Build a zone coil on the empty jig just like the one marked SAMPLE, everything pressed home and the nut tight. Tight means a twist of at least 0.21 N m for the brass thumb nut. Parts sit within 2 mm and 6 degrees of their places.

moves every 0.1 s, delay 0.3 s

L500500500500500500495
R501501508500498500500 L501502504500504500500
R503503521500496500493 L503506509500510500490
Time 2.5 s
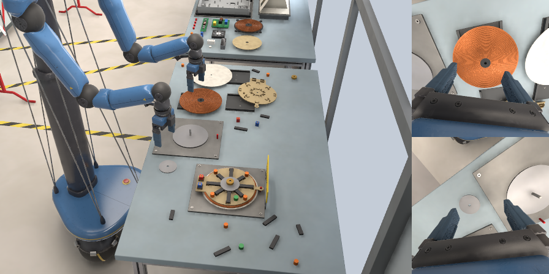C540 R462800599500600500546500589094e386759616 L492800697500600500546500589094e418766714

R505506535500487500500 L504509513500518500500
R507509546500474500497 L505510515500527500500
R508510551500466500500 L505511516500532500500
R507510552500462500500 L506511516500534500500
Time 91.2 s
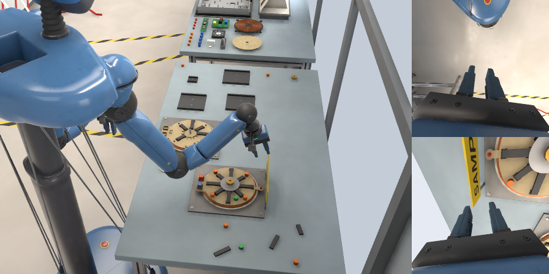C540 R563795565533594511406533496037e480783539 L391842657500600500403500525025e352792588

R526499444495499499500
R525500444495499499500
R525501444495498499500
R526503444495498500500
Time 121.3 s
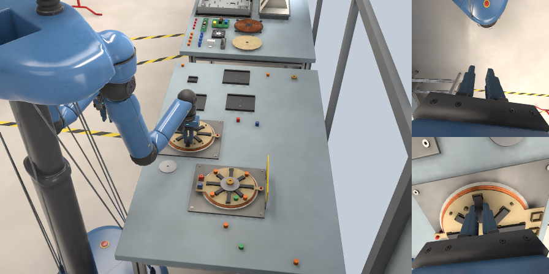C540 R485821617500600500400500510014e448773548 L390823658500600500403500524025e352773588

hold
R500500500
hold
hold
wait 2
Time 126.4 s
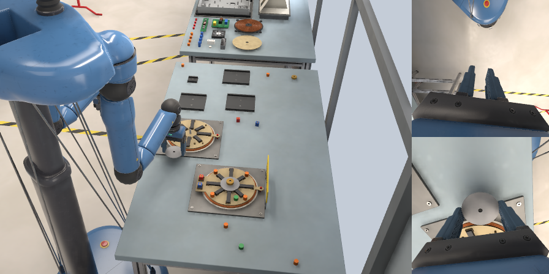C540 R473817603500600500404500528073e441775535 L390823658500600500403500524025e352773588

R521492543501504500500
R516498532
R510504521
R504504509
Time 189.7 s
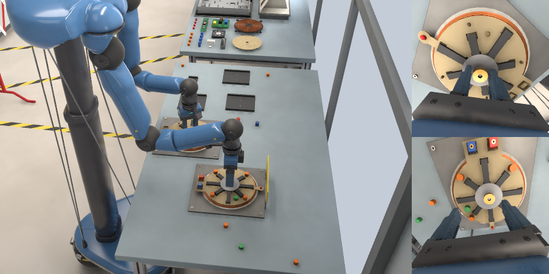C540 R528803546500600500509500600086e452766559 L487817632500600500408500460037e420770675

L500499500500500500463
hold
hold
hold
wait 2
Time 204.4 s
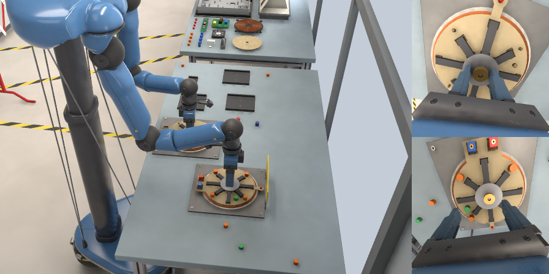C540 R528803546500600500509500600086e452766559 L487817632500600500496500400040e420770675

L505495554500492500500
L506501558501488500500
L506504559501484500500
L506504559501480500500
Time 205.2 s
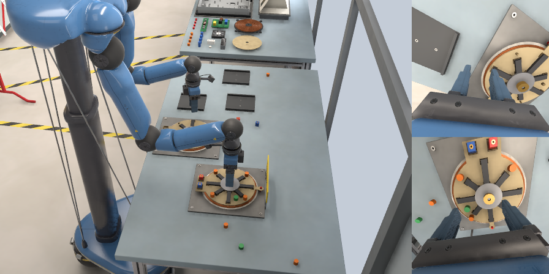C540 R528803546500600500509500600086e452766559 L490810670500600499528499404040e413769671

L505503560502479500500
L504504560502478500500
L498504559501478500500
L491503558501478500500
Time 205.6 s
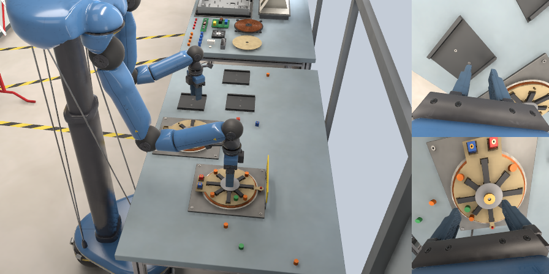C540 R528803546500600500509500600086e452766559 L493812696500600499557499418037e421770669

L487503557501478500500
L484504557501478500500
L483504557501478501500
L484503557501478501500
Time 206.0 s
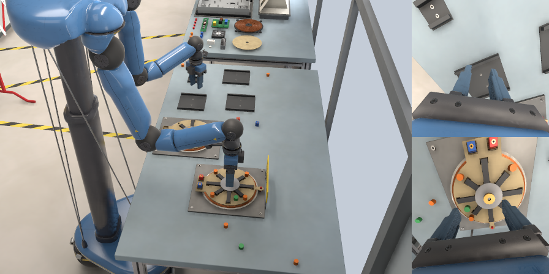C540 R528803546500600500509500600086e452766559 L490814724501600499583499445037e429770674

L484503558501478500500
L483504558501478500500
L483503557501480501500
L484503557501484501500
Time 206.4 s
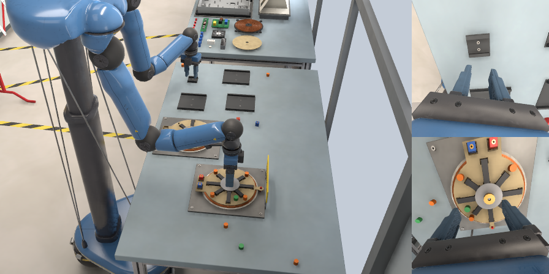C540 R528803546500600500509500600086e452766559 L483815746500600499596499471037e436768685

L484503556501488500500
L485504552501491500500
L489508539
L493511523
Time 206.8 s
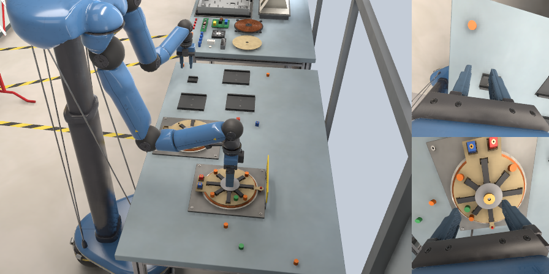C540 R528803546500600500509500600086e452766559 L476817770500600500600500498037e441763702

L496507510501499500500
L499502503
L500500500500500500500
hold
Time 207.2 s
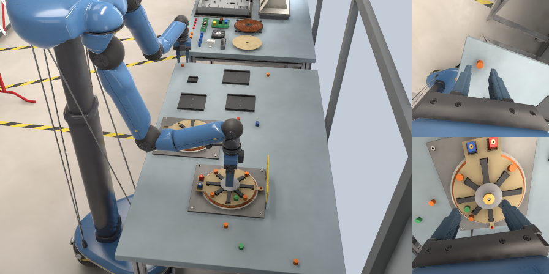C540 R528803547500600500509500600086e452766559 L471820785500600500600500504037e442759711

L500501500
L501505500
L501509500
L501510501
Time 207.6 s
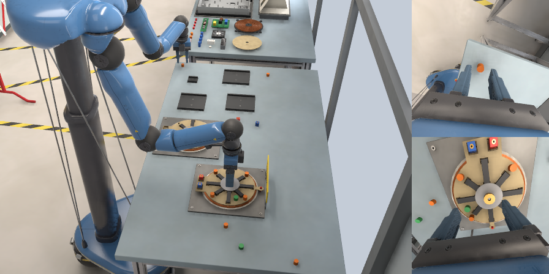C540 R528803546500600500509500600086e452766559 L471821785500600500600500504037e442759711

L500510500
L500506500
hold
hold
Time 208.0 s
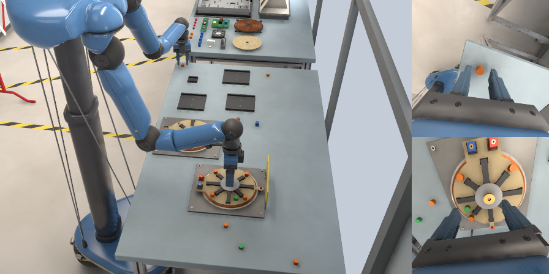C540 R528803546500600500509500600086e452766559 L472825785500600500600500504037e442759712

L500499500500500500463
hold
hold
hold
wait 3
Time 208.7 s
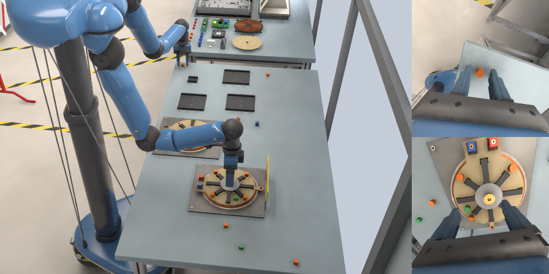C540 R528803546500600500509500600086e452766559 L472825785500600500600500504037e442759712

hold
hold
hold
hold
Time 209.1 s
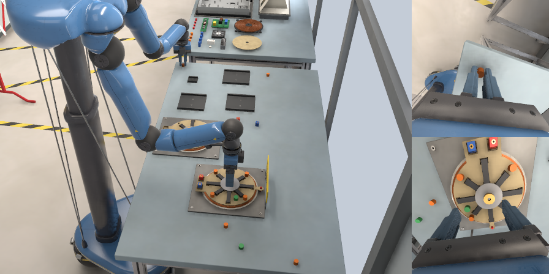C540 R528803546500600500509500600086e452766559 L472825785500600500600500504013e442759712

hold
L500488495
L502478488
L507482469
L511491451
L512496441500499500500
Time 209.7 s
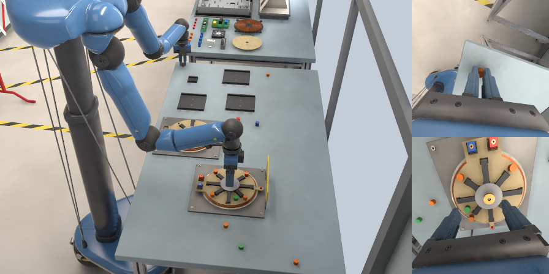C540 R528803546500600500509500600086e452766559 L472822784500600500600500504012e442760709

L513497440
L513497440499498500500
L513498440499498500500
L513498440499498500500
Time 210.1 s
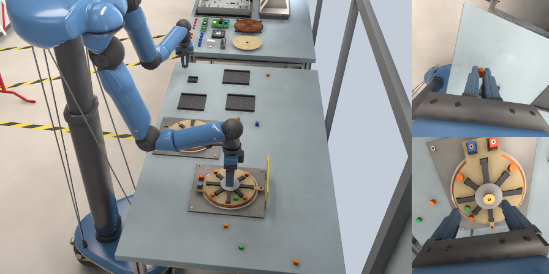C540 R528803546500600500509500600086e452766559 L478817760500600501600500505012e437767691

L512498440499498500500
L512498440
L510498440499498500500
L502498440
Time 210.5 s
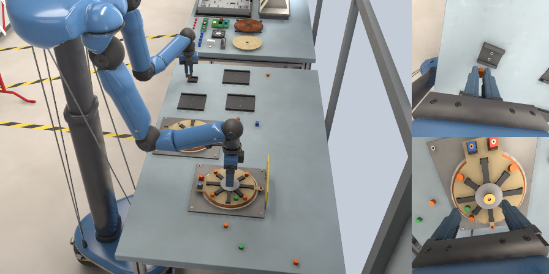C540 R528803546500600500509500600086e452766559 L483816737500600501600500508012e430770676

L494497440499498499500
L489497440499498499500
L486498440499498500500
L486498440499498500500
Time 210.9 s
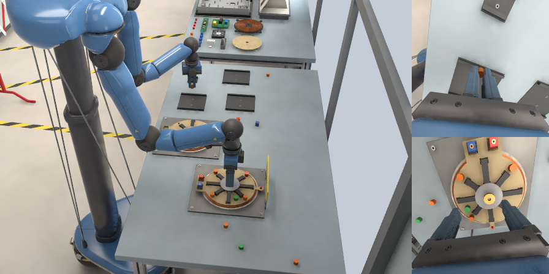C540 R528803546500600500509500600086e452766559 L485815708500600501599500511012e418769666

L487498440499498500500
L487498441
L487498441498499500500
L487498441
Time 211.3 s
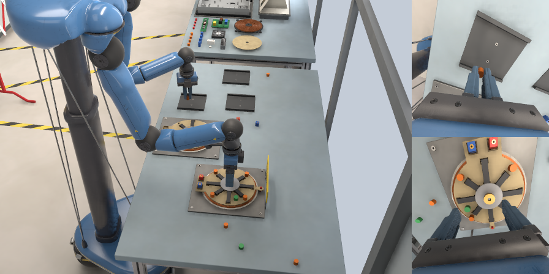C540 R527803546500600500509500600086e452766559 L481814685500600501599499513012e402767667

L487498444499499500500
L490504458
L494509475
L498507488
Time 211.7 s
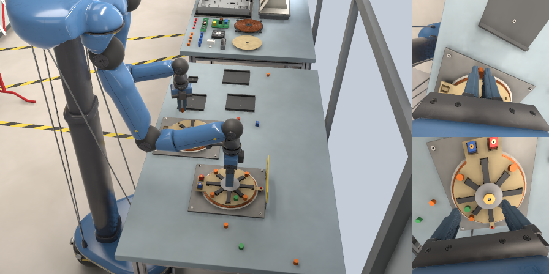C540 R528803546500600500509500600086e452766559 L475813659501600501599499514012e399765680

L499503496
hold
hold
L501501499
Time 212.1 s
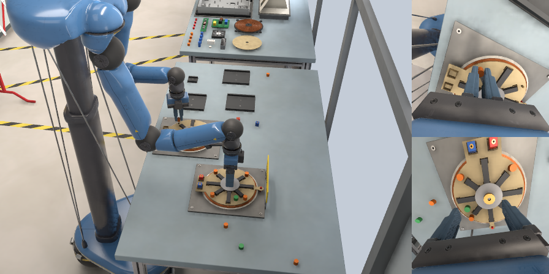C540 R528803546500600500509500600086e452766559 L473815650500600500599499515013e401766683

L502503499
L501504499
L500505500
L500507500
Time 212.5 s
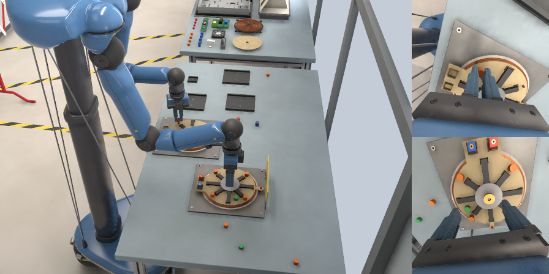C540 R528803546500600500509500600086e452766559 L473816649501600500599499515013e401766683

L500508500
L500511500
L501509500
L501509500
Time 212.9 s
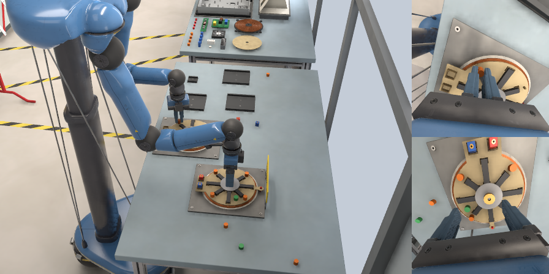C540 R527803546500600500509500600086e452766559 L473819649500600500599500515013e401766683

hold
hold
L502503500
L501498500
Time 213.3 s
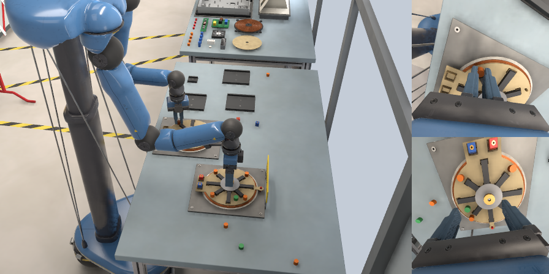C540 R527803546500600500509500600086e452766559 L473819649501600500599499515014e401765683

hold
L502497500
hold
hold
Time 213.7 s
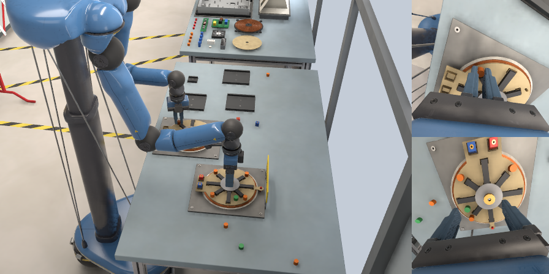C540 R528803546500600500509500600086e452766559 L473819649500600500599500515014e401766683

L500500500
hold
hold
hold
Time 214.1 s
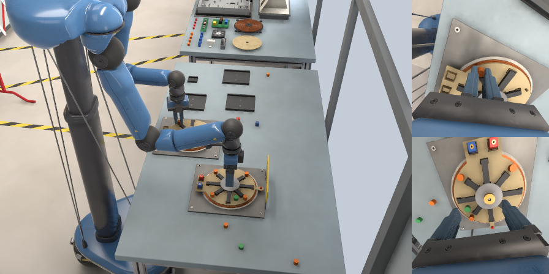C540 R528803546500600500509500600086e452766559 L473819649500600500599499515015e401765683

L500500500500500500511
hold
hold
hold
hold
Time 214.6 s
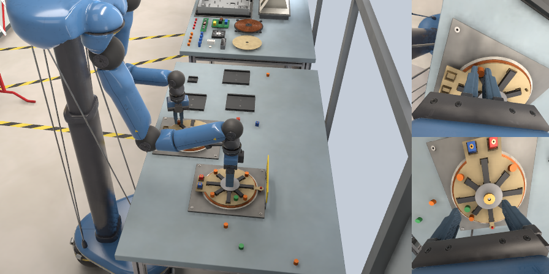C540 R528803546500600500509500600086e452766559 L473819649500600500599500515019e401765683

hold
L503486500
L510475501500500500507
L529482505500501500500
L548494508500503500512
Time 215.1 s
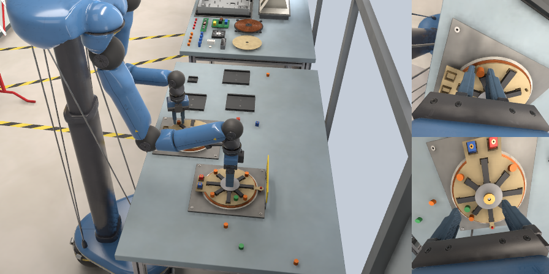C540 R528803546500600500509500600086e452766559 L474815649501600500599499515026e401766683

L558501510500505501500
L559504510500506500500
L559504510500506500500
L559504511501506500500
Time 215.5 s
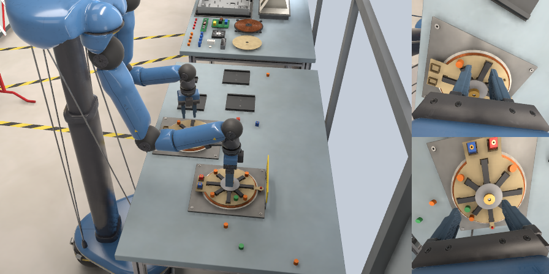C540 R527803546500600500509500600086e452766559 L492812653500600500599500511038e416769674

L558504511501506499500
L558504510500506499500
L557504509500505499500
L554505509500504499500
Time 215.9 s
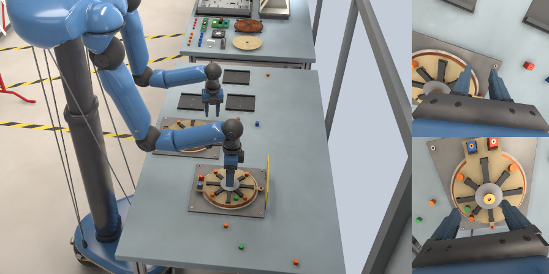C540 R528803546500600500509500600086e452766559 L518814658499600500600501502038e440769669

L540508507
L524511504500501499500
L510508501
hold
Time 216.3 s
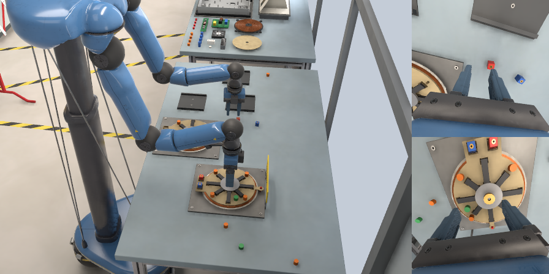C540 R528803546500600500509500600086e452766559 L540817662499600500600501496038e460763669

hold
hold
hold
hold
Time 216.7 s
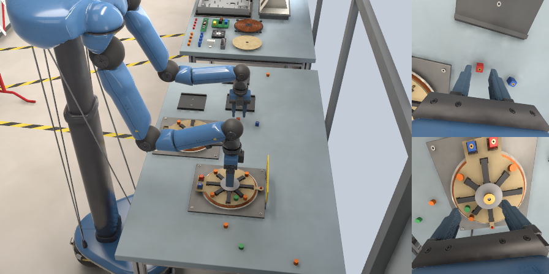C540 R527803546500600500509500600086e452766559 L542819662500600500600500495038e463762669

L500501500
L501501499
hold
L500499500
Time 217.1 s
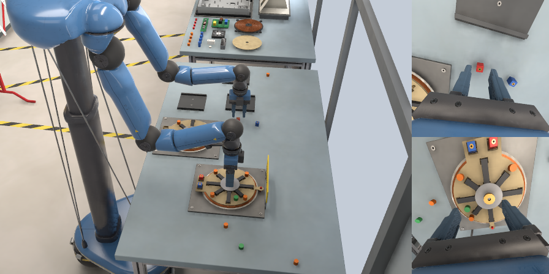C540 R528803546500600500509500600086e452766559 L542819662500600500600500495038e462762668

hold
hold
L500506500500499500500
L499512500500497500500
L499514500
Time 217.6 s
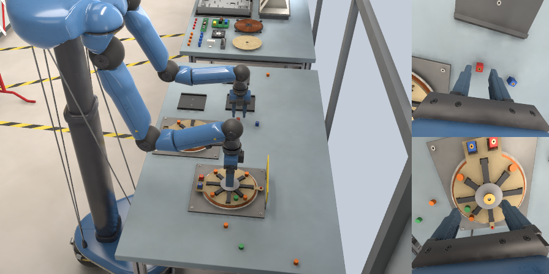C540 R528803546500600500509500600086e452766559 L543820662500600500600500495038e463762668

L499512500500499500500
L500507500
hold
hold
